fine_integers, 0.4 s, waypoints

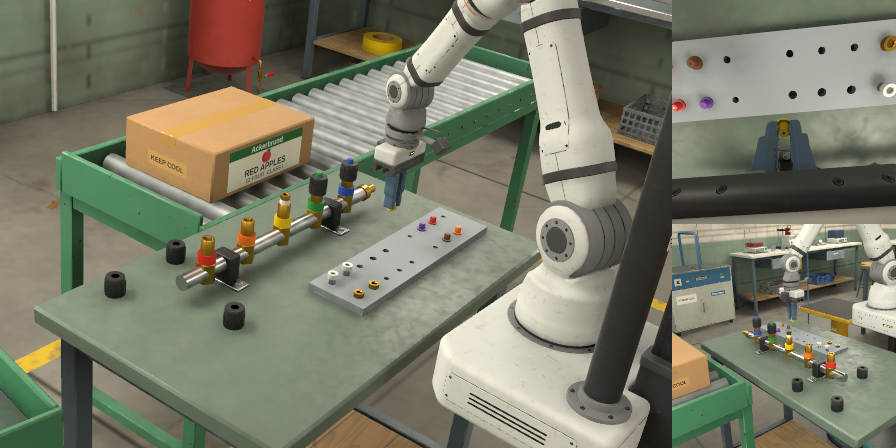R 488 -133 116, -1 0 -100, -6 100 0, 11. Base. Camera -378 1245 866, 52 -73 -45, -77 -63 12
48780,-13286,11627,881,-31344,51,1141,0,0,0

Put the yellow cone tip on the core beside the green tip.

58305,-1926,16089,878,-31378,-29,766,-5,0,0
